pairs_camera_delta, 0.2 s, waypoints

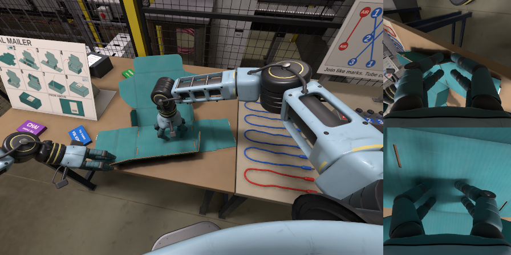R -79 25 662, 0 58 81, -97 21 -15, 39, tips 19 -34 131, 19 21 130, -19 37 131, -19 -31 131. L -285 122 566, 67 32 67, -74 25 62, 12, tips 19 14 131, 19 -14 131, -19 -14 131, -19 15 131. Base. Camera 568, 0 -59 -81

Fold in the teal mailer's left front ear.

R: position x=+3 y=+9 z=+12 rotation rx=-0.5 ry=+0.0 rz=-0.2 grip=+10 thumb thumb_x=-1 thumb_y=+4 thumb_z=+1 index index_x=+0 index_y=+15 index_z=+1 middle middle_x=+0 middle_y=-9 middle_z=+0 ring ring_x=+0 ring_y=-2 ring_z=+0 | L: position x=+10 y=-54 z=+27 rotation rx=-0.6 ry=-0.5 rz=-1.0 grip=-1 thumb thumb_x=+0 thumb_y=+0 thumb_z=+0 index index_x=+0 index_y=+0 index_z=+0 middle middle_x=+0 middle_y=-1 middle_z=+0 ring ring_x=+0 ring_y=+0 ring_z=+0 | base forward=+0 left=+0 turn_left=+0.1
